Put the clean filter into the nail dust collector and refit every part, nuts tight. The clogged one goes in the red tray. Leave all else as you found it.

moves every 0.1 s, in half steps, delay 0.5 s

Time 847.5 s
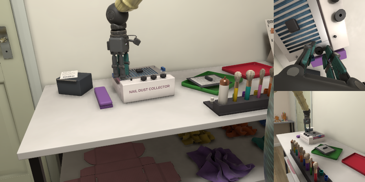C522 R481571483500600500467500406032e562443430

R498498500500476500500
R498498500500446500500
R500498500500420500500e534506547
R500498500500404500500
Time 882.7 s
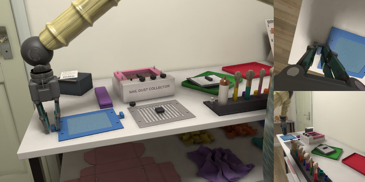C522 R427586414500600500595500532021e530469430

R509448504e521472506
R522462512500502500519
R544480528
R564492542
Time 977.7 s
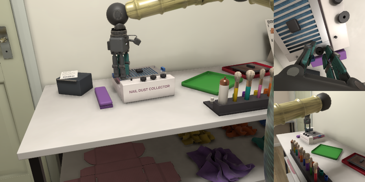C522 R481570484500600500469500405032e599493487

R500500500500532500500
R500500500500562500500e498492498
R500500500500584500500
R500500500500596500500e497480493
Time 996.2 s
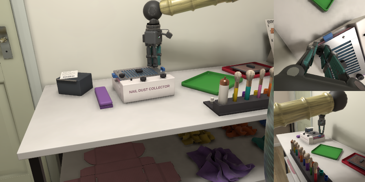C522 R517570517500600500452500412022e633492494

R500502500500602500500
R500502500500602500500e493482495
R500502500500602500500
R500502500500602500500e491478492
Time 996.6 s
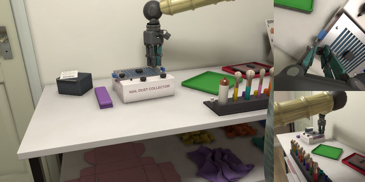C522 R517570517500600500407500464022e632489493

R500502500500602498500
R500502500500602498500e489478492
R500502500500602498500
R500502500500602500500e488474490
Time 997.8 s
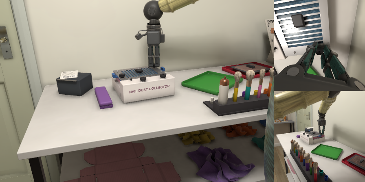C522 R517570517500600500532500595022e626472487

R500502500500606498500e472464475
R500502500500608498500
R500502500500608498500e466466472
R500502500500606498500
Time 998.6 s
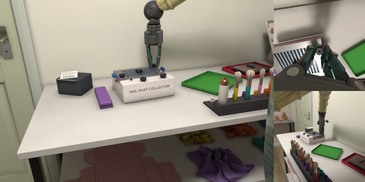C522 R517570517499600500592501462022e616457477

R500502500500606498500e450470459
R500502500500600498500e436470446
R500502500500586500500e412464423
R500502500502560498500e417472428
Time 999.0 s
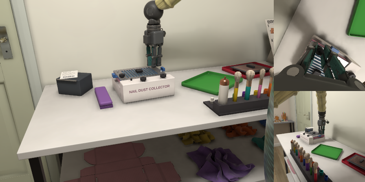C522 R517571517500600500536500407022e607449469

R500500500502528498500
hold
hold
R500500500500500500500
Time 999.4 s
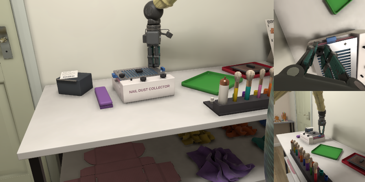C522 R517571517499600499458499409022e593442457

hold
hold
hold
R500500500500500500510
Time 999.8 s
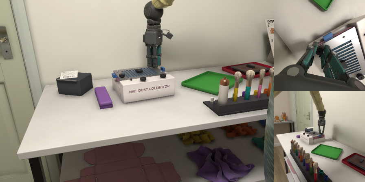C522 R517571517500600500452500412022e588441453

hold
R500500500500498500500e487498492
R498500500e486498489
R498498500500496498500
R500498500500474498500e490498490
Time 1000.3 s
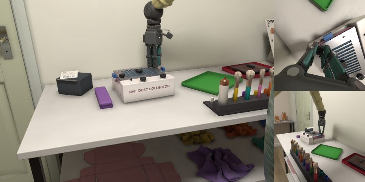C522 R517571517500600500451500413024e588441453

R500498500500444500500e497498495
R498498498500418500500
R500498500500402500500
R502498502500396500500e559516547
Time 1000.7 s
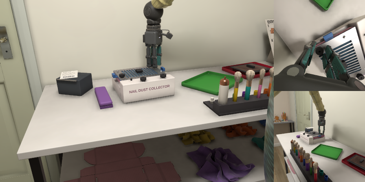C522 R517571517500600500453500412032e586440451

R500498500500394500500
R500498498500394500500
R500500498500394500500e552526548
R500500500498394500500
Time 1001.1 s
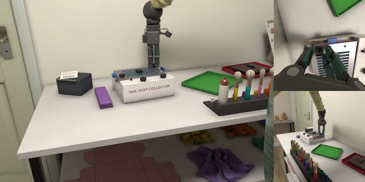C522 R517570517500600500518500402032e590441454

R500500502498394500500
R500502500500394500500e544536540
R498500498500394500500
R500500498500394500500e540538536
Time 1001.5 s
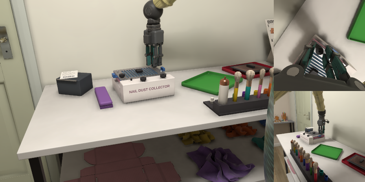C522 R517570517500600501578500438032e602446465

R500498500500394500500
R500500500498394500500
R498500500498394500500e531538530
R500502498500394500500
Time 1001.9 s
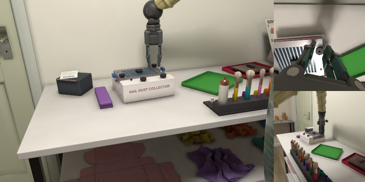C522 R517570517500600500599500514032e611453473

R500500500500392500500e528538525
R500500498500392500500
R500500500500394500500e523536520
R498500500500394500500
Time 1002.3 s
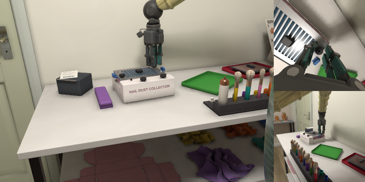C522 R517570517500600500558500582032e619461480

R500500500498394500500e517534517
R500500498498394500500
R500500498500394500500e516532515
R500498500500396502500
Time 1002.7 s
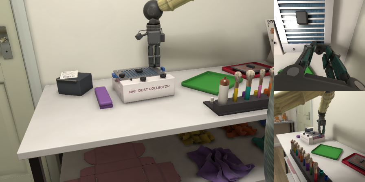C522 R517570517500600500479500598032e624469485

R498500500500398502500e512530512
R498500500500398500500
R500502500500398500500e508526510
R500500500500398500500
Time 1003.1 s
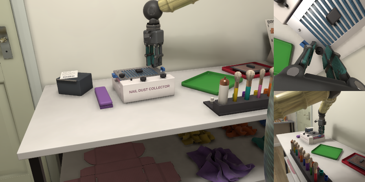C522 R517570517500600500415500552032e628476488

R500500498500398500500e508532512
R498502498500404500500e512542514
R500504500500416500500
R502502500500440500500e505516505
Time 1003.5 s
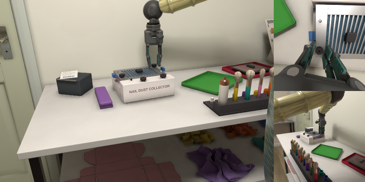C522 R517570517500600500403500477032e630482491

R500500498500472500500
hold
R498500500
R498498500500502500487
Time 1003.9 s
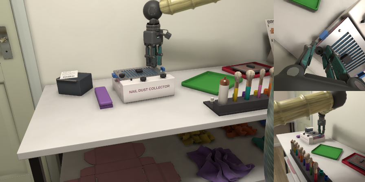C522 R517570517500600500446500416032e632489493

hold
hold
hold
R500500500500516500500
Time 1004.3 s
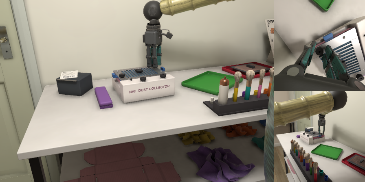C522 R517570517500600500453500412032e632490493

R500500500500548500496e498492498
R500500500500574500500
R500500500500590500500e495484495
R500502500500598500500
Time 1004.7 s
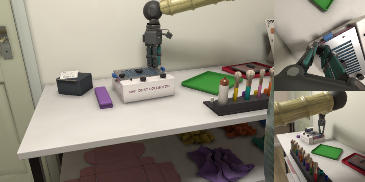C522 R517570517500600500452500412022e632490493

R500502500500602500500e493478493
R498502500500602500500e493480493
R498502500500602500500e491480492
R498502500500602498500
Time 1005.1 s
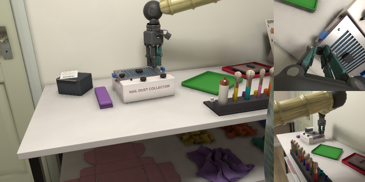C522 R517570517500600500415500447022e632487492

R498502500500602498500e490476490
R498502500500602500500
R498502500500604500500e488474490
R498502500500606498500
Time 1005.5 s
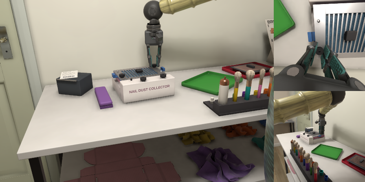C522 R517570517500600500402500521021e630482491

R498502500500606498500e484470485
R498502500500606498500
R498502500502606500500e481468482
R498502500502606500500
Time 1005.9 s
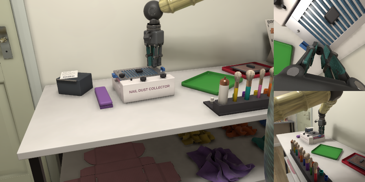C522 R517570517500600500446500584021e628476488

R498502500500606498500e477466480
R498502500500608498500
R498502500500608498500e472466477
R498502500502606498500
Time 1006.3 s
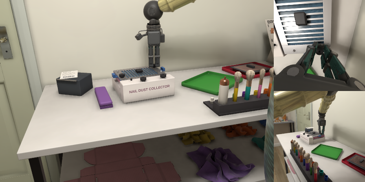C522 R517570517500600500524500597021e624469485

R500502500502606498500e468464472
R500502500500606498500
R500502500500606500500
R500502500500606498500e458464464
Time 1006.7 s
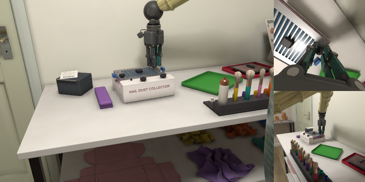C522 R517570517500600500587500549021e619461480

R500502500500606498500
R500502500500606498500e454468459
R500502500500608498500
R500502500500608498500e449474456
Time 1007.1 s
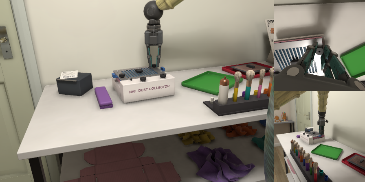C522 R517571517499600500595501470021e612453473

R500502500500606498500
R500502500500602498500
R500502500500592498500e419478433
R498502500500572500500e408480423
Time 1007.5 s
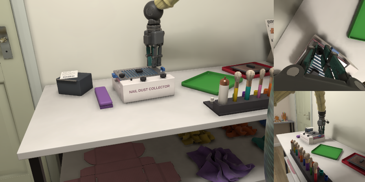C522 R517571517499600500543500410021e602446465

R498500500502540498500
hold
hold
R500500500500498500510
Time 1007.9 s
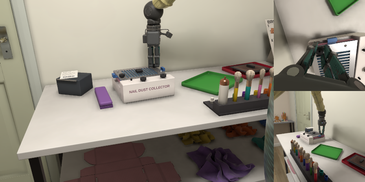C522 R517571517499600499462499407021e589441453

hold
hold
hold
R500500500502494500500
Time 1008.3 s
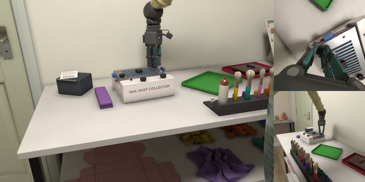C522 R517571517500600500452500412021e581440447

R500498500500468500500
R500496498500438500500
R500498500500416500500
R500498500500402500500e553512544
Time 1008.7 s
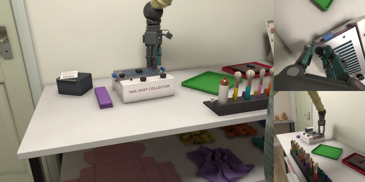C522 R517571517500600500452500412032e581440447

R500498500500398500500
R502498500500398500500e555518546
R500498500500398500500
R500500500500398500500e549526545
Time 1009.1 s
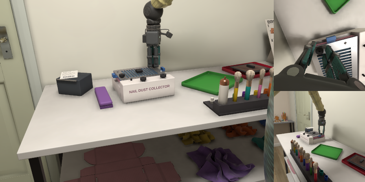C522 R517571517500600500492500400032e587440452

R500502500500400500500
R500500500500400500500e545532543
R498500498500398500500
R500500498500398500500e542534538
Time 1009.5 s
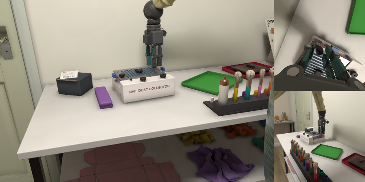C522 R517570517500600500565500424032e598444461

R500500498500398500500
R500500500500398500500e535536533
R500500500500398498500
R500500500500398500500e531538530
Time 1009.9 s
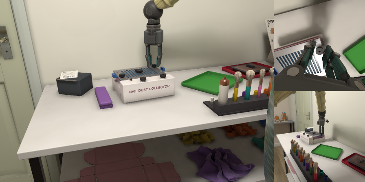C522 R517570517500600500600500492032e608450470

R498500498498398500500
R500500500498400500500e526538527
R500500500500400500500
R500500500500398500500e523534520
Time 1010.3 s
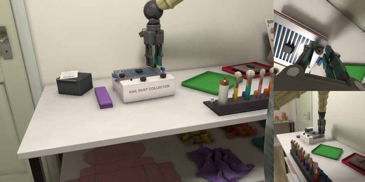C522 R517570517500600501570499572032e616458477

R500500498500398500500
R498500500500398500500e519534518
R498500498500398500500
R500500500500398500500e518532515
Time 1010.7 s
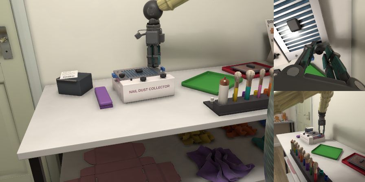C522 R517570517500600500509500600032e622465483

R500500500500398500500
R500500500498398500500e514530513
R498498498498398500500
R500500498500398500500e512526510
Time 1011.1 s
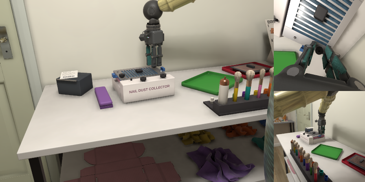C522 R517570517500600500436500577032e626473487

R500500500500398502500
R500500500500398502500e510530512
R498500500500398500500
R500504498500400500500e505526509
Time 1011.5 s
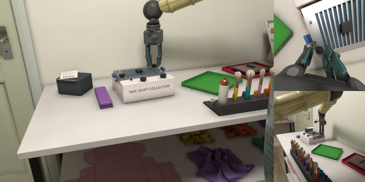C522 R517569517500600500400500500032e629479490

R500502500500412500500
R500502500500430500500
R500500500500462500500
R500500498500488500500
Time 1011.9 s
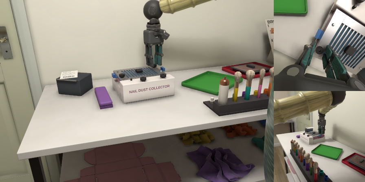C522 R517570517500600500422500437032e631485492

hold
R500498500500500500486
hold
hold
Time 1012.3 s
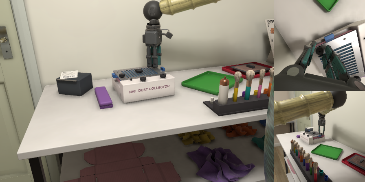C522 R517570517500600500463500407032e632488493

hold
R498500500500508500500
R498500500500536500495e498498500
R498500500500566500500
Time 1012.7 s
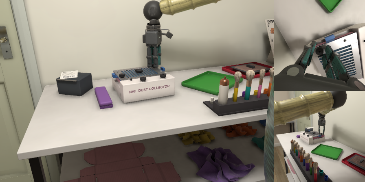C522 R517570517500600500464500407022e632488493

R500500500500588500500e495484495
R498500500500598500500e485454483
R500500500500602500500
R500500500502604498500
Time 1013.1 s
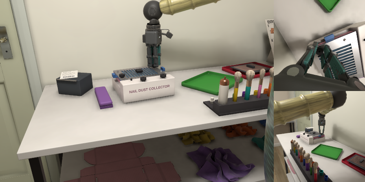C522 R517570517500600500453500412021e632487493

R500500500500602498500e484466485
R500500500500602498500e484472487
R500500500500606498500
R500500500500608498500e481466482
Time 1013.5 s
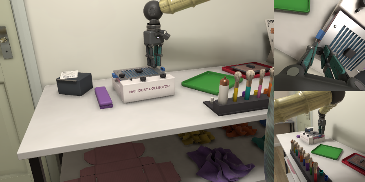C522 R517570517499600500407499464021e629479490

R500500500500608498500
R500500500500608498500e477466480
R500500500500608498500
R500500500500608498500e474466477
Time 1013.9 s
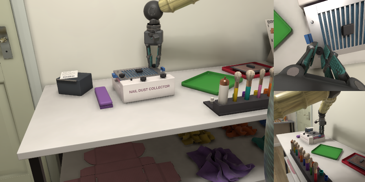C522 R517570517499600500409499541021e626472487

R500500500500608498500
R500500500500608498500
R500500500500608498500e466464472
R500500500500608498500
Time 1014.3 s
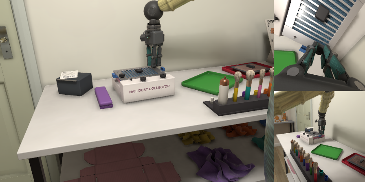C522 R517570517499600500479500598021e621464482

R500500500500608498500
R500500500500608498500e460466464
R500500500500608498500
R500500500500606498500
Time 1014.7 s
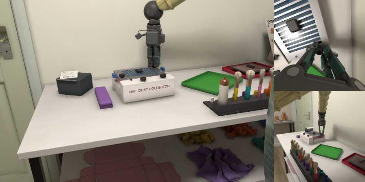C522 R517571517499600500558500582021e615457476

R500500500500606498500e451470457
R500500500500608498500
R500500500500608498500
R498500498500608498500e444480451
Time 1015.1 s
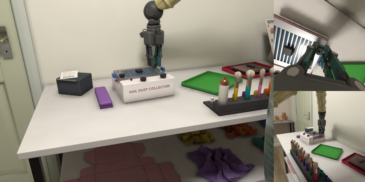C522 R517571517500600500597501523021e606449469

R498500498500608498500
R500500500500608498500
R500500500500600498500e445490454
R498498500500592498500
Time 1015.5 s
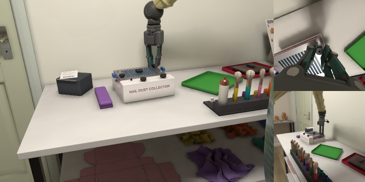C522 R517571517499600499583500445021e595443459

R498498500502584498500
R498498500502578498500e458500462
R498498500502552500500
R500498500500522500500
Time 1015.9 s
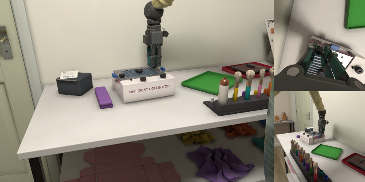C522 R517571517500600499510500400021e583440449

hold
hold
R500498500500522500500
R500498500502542500500
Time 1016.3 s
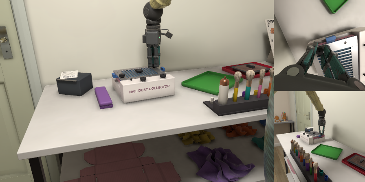C522 R517571517500600500466500406022e575440442

R500498500502548500500
R500498500500546500500
R500498500500530500500
hold
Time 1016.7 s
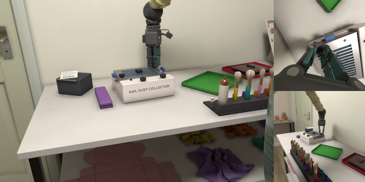C522 R517571517500600500454500411021e574440441

hold
R500498500500504500511
hold
hold
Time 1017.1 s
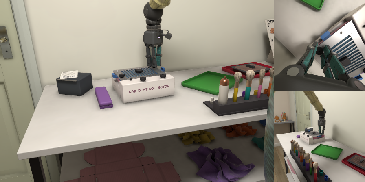C522 R517571517500600500434500425021e569440437

hold
hold
R500490498
R498476498500498500500
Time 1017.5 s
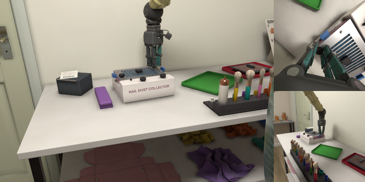C522 R517571517500600500433500426033e569440437

R497464493502490500500
R495462485500476500508
R490474466500450500500e529474497
R486490451500424498500e537474507
